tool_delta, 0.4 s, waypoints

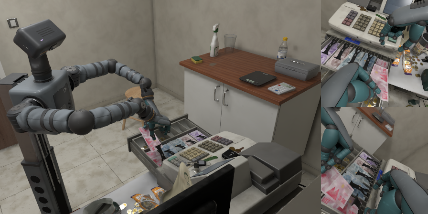R -31 694 959, 0 100 0, 84 0 55, 30, tips 15 16 124, 15 78 126, 6 43 74, -10 40 66, -21 39 60. L -103 725 1076, -48 72 -50, -87 -34 35, 0, tips 6 -44 124, 18 -44 123, 6 -46 64, -10 -43 56, -22 -42 51. Camera 922, -2 50 87, 100 4 0

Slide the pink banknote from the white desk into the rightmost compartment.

R500500500500500500501t500499500i500500500m500500500r500500500l500500499 L485464545500504497500t510484496i501510495m500501499r500500500l501501500
